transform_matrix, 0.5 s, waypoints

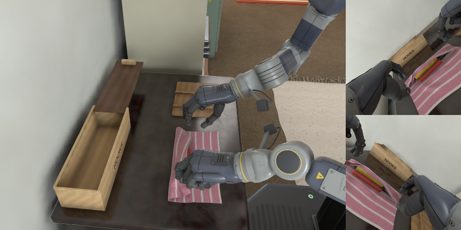R 437 4 57, 36 4 -93, 92 10 37, 30, tips 15 24 124, 24 69 125, 6 70 126, -10 40 66, -22 39 59. L 438 209 58, 36 -8 -93, -91 19 -37, 30, tips 15 -24 124, 24 -69 125, 6 -70 125, -10 -41 65, -21 -39 60. Base. Camera 443 651 626, 7 -76 -64, -100 -10 0
right matrix: -0.112 0.925 0.364 0.437 0.994 0.104 0.041 0.004 0.000 0.366 -0.930 0.057; gripper: 0.030; thumb: 0.015 0.024 0.124; index: 0.024 0.069 0.125; middle: 0.006 0.070 0.126; ring: -0.010 0.040 0.066; little: -0.022 0.039 0.059
left matrix: -0.200 -0.912 0.359 0.438 -0.980 0.185 -0.076 0.209 0.003 -0.367 -0.930 0.058; gripper: 0.030; thumb: 0.015 -0.024 0.124; index: 0.024 -0.069 0.125; middle: 0.006 -0.070 0.125; ring: -0.010 -0.041 0.065; little: -0.021 -0.039 0.060
base: 0.000 0.000 0.000

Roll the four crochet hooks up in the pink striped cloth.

right matrix: -0.112 0.994 -0.003 0.404 0.994 0.112 0.004 0.005 0.004 -0.002 -1.000 0.054; gripper: 0.034; thumb: 0.015 0.022 0.124; index: 0.024 0.071 0.125; middle: 0.006 0.072 0.126; little: -0.021 0.039 0.059
left matrix: -0.205 -0.979 -0.005 0.398 -0.979 0.205 0.001 0.210 0.000 0.006 -1.000 0.055; gripper: 0.034; thumb: 0.015 -0.022 0.124; index: 0.024 -0.070 0.125; middle: 0.006 -0.072 0.125; ring: -0.010 -0.040 0.066; little: -0.021 -0.039 0.059
